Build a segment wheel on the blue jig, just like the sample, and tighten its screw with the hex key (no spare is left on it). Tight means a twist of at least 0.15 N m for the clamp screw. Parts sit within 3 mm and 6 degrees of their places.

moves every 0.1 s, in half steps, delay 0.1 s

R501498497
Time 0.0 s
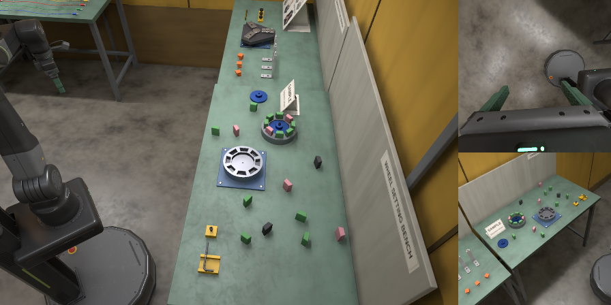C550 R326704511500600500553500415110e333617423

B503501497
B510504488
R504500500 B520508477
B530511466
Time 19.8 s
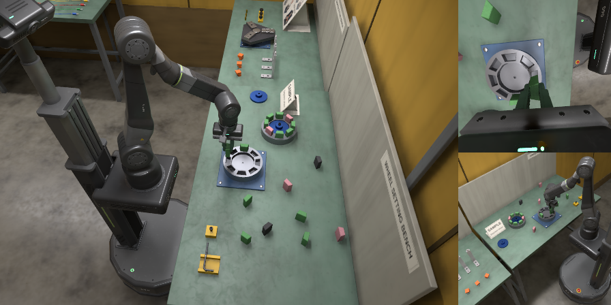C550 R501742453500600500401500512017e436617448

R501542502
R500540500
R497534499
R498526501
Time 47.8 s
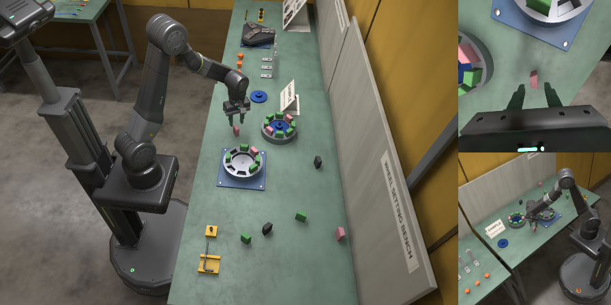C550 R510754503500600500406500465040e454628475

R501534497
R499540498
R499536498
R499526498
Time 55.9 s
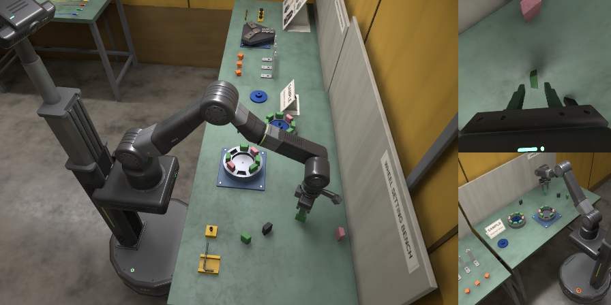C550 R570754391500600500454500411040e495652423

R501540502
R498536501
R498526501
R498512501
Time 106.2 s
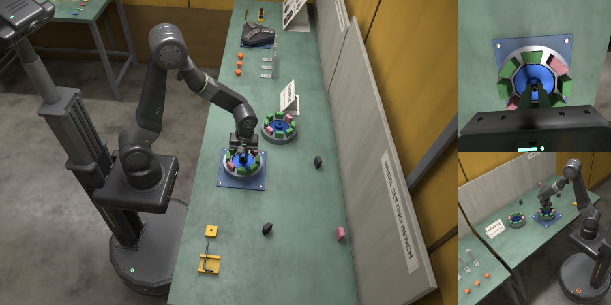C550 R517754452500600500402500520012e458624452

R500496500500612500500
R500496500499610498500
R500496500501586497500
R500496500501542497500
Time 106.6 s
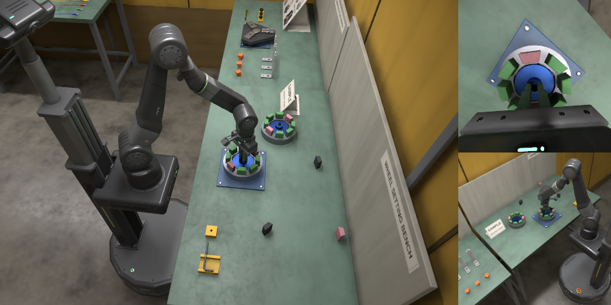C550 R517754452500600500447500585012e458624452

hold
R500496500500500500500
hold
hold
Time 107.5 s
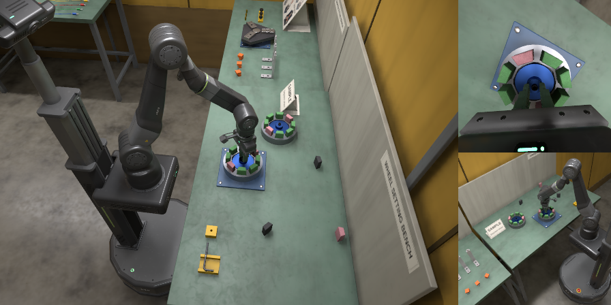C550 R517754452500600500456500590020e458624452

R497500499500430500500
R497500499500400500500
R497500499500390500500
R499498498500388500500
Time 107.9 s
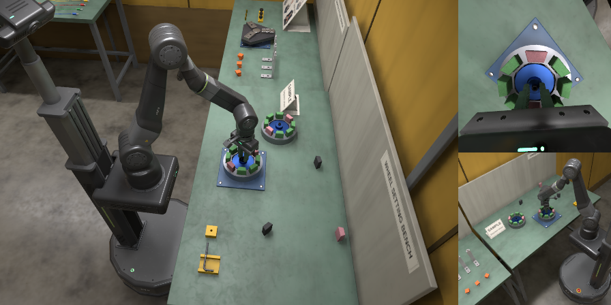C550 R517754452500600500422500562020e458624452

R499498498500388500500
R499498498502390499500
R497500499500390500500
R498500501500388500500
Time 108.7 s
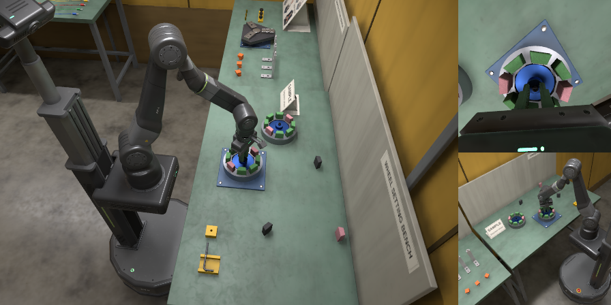C550 R517754452500600500446500416020e457624452

R498500501500388500500
R499498498500388500500
R499498498499390498500
R497498499499390498500
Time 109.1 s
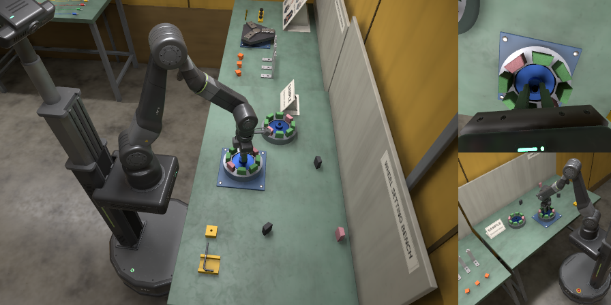C550 R517754452500600500527500404020e457624452

R497500499500388500500
R497500499500388500500
R500498500500390500500
R498498501500390500500
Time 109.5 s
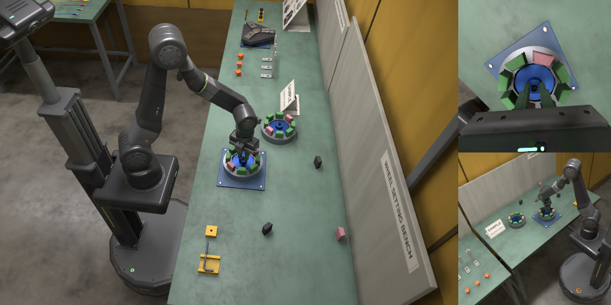C550 R517754452500600501589500455020e457624452

R497500499500388500500
R497500499499388498500
R499498498499388498500
R499498498500388500500
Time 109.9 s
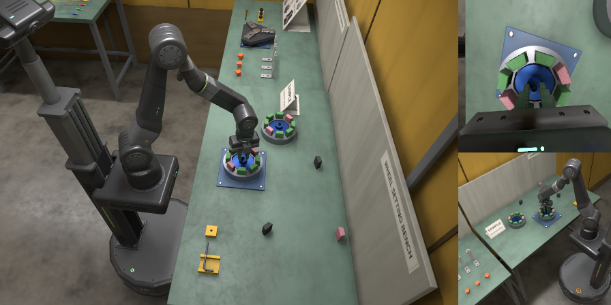C550 R517754452500600500593500536020e458624452

R499498498500390500500
R498500501500390500500
R498500501499388498500
R497498499499414498500
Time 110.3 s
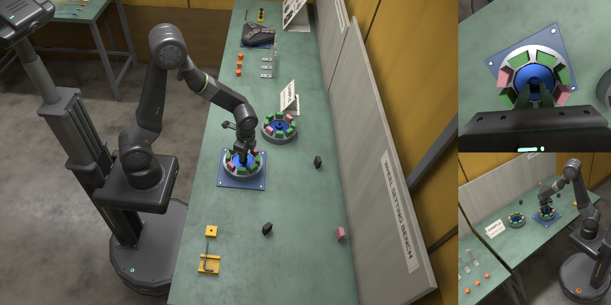C550 R517754452500600500535500593020e458624452

R497498499500458500500
hold
hold
R499498498500502500490
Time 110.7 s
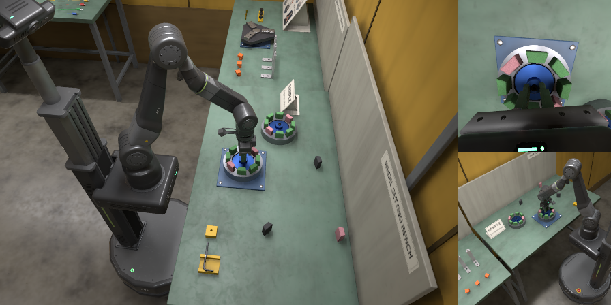C550 R517754452500600500496500600020e457624452

hold
hold
hold
hold
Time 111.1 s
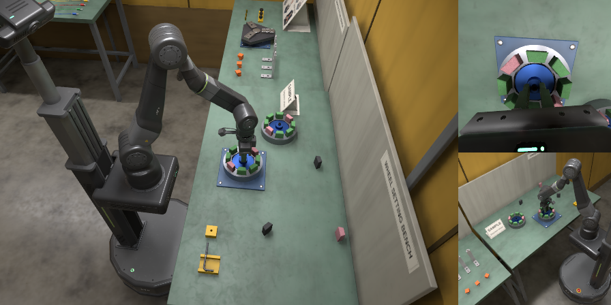C550 R517754452500600500497500600020e457624452

hold
R498500501500524500500
R498500501500570500500
R498500501500600500500
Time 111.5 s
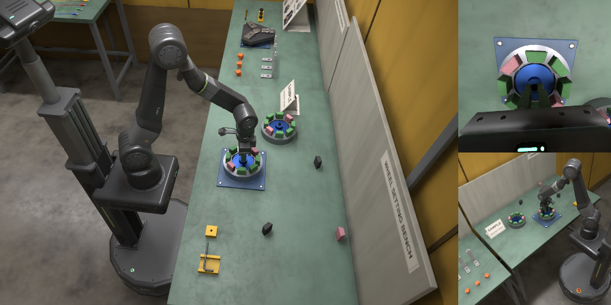C550 R517754452500600500504500600013e458624452

R498500501502610499500
R498500501502612499500
R498500501500612500500
R499500503500612500500
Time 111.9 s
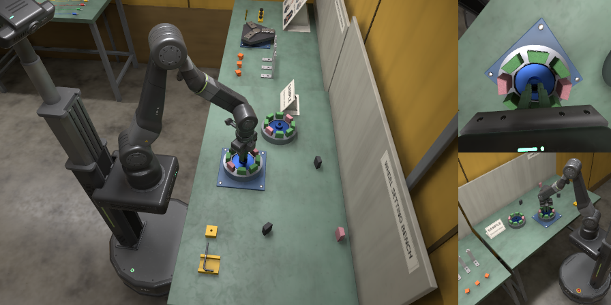C550 R517754451500600500573500568013e457624452

R499498503500612500500
R499498503502612499500
R501498502502612499500
R501498502502612499500
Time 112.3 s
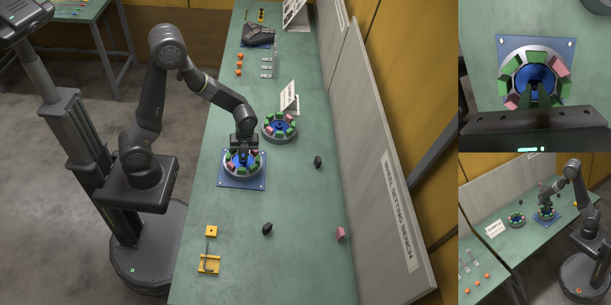C550 R516754451500600500600500491013e457624452

R501498502502612499500
R501498502500614500500
R503498501500614500500
R503498501502612499500
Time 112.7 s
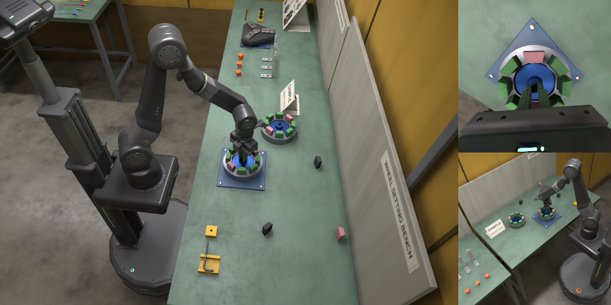C550 R516754452500600500560500420013e457624452

R503498501501612497500
R503498501501612497500
R503498501502612499500
R503498501502612499500
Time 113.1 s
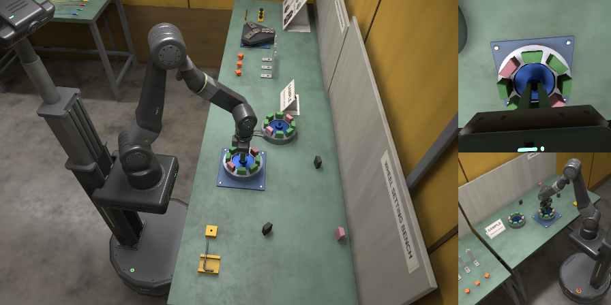C550 R516754452500600500480500402013e457624452

R502498499500612500500
R502498499499612498500
R502498499499612498500
R502498499501612497500
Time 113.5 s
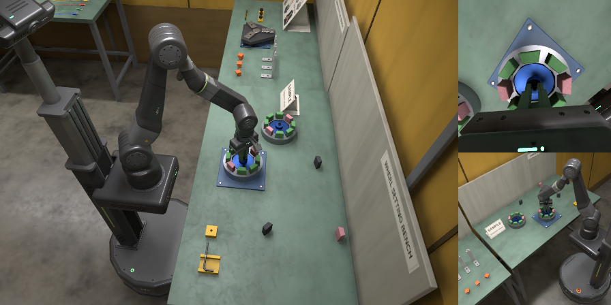C550 R516754452500600500414500449013e457624452

R502498499502612499500
R502498499502612499500
R502498499500612500500
R499498498499612498500
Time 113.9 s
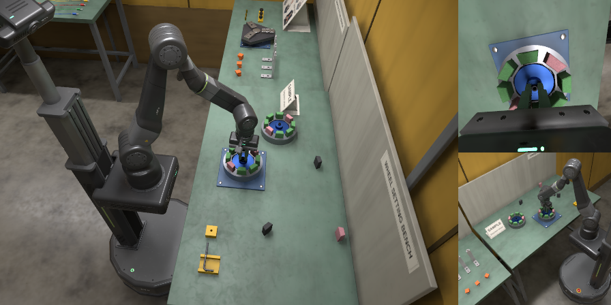C550 R517754452500600500405500530013e458624452

R499498498499610498500
R499498498500586500500
R500498500500542500500
hold
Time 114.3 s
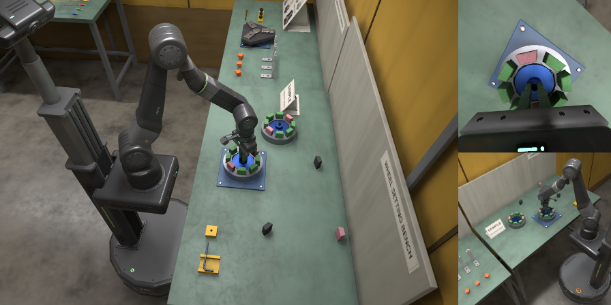C550 R517754452500600500452500588013e458624452

hold
R500498500500500500508
hold
hold
hold
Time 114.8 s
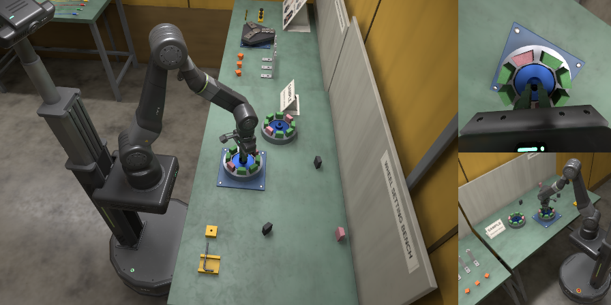C550 R517754452499600500457500590014e458624452

R497498499501492497500
R497498499501458497500
R497498499500420500500
R499500498498402501500
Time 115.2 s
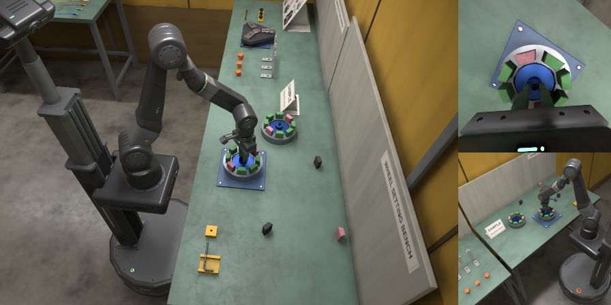C550 R517754452501600500445500583021e457624452

R499500498500400500500
R497500499500400500500
R497498499500400500500
R498498501500400500500
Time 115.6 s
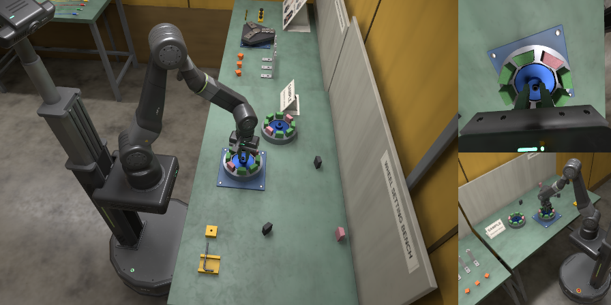C550 R517754452500600500403500524021e457624452

R500498500500400500500
R499500498500400500500
R497500499500406500500
R497498499500440500500
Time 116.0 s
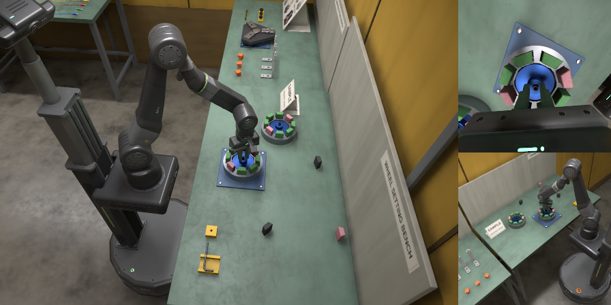C550 R517754452500600500413500451021e457624452

hold
hold
R498500501500500500489
hold
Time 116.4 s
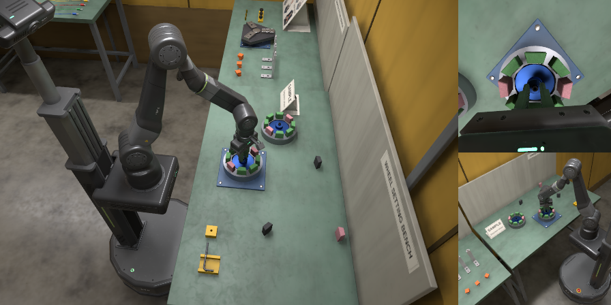C550 R517754452500600500429500430021e457624452

hold
hold
hold
hold
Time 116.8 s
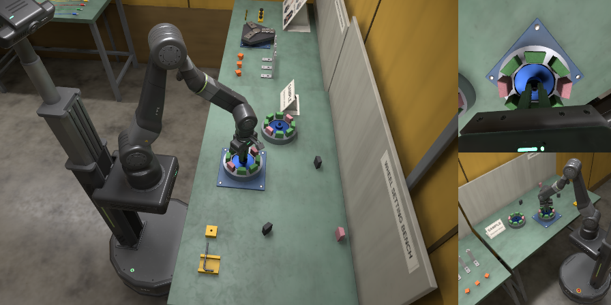C550 R516754452500600500429500430013e457624452

R500498500500508500500
R500498500500542500500
R500498500500580500500
R500498500499598498500
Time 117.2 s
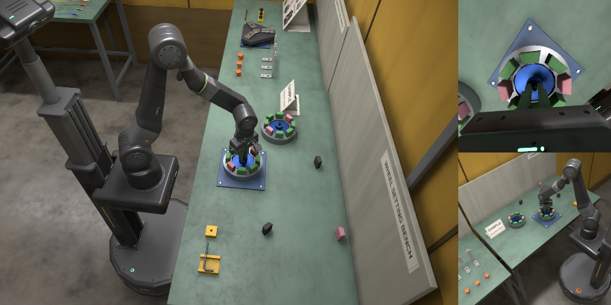C550 R516754452500600500415500447013e457624452

R500498500499600498500
R500498500502600499500
R500498500502600499500
R500498500500600500500
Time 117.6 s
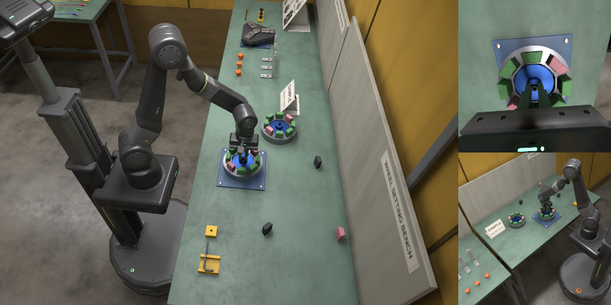C550 R516754452500600500402500519013e457624452

R500498500500600500500
R500498500499600498500
R500498500499594498500
R500498500502560499500
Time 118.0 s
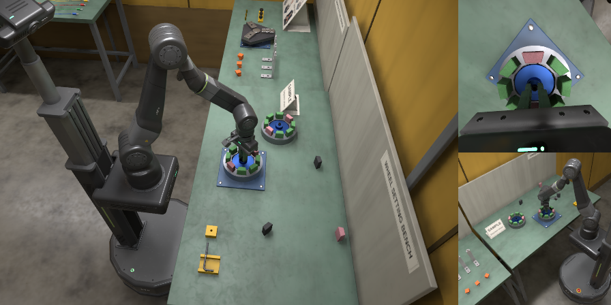C550 R516754452500600500434500575013e458624452

hold
hold
hold
R500498500499500498513
hold
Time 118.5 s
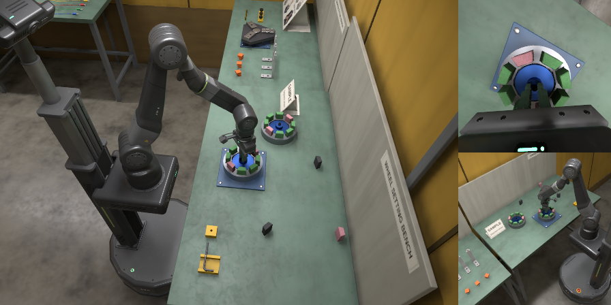C550 R516754452500600500456500590013e458624452

hold
R500498500500498500500
hold
hold
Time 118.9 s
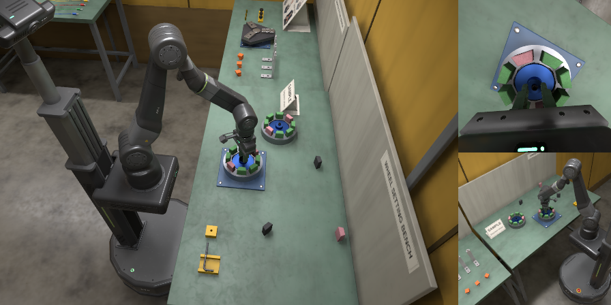C550 R517754452500600500457500590026e457624452

R497490499
R497476499
R495464485502494495500
R488458461506484488500
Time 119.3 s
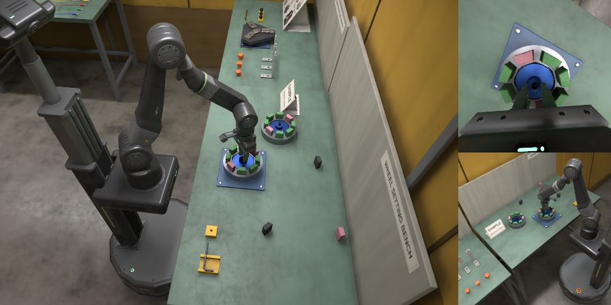C550 R517751452500600500456500590026e456623452

R479468434512476483500
R474486415515472480500
R472502405515470477500
R469512404515472480500
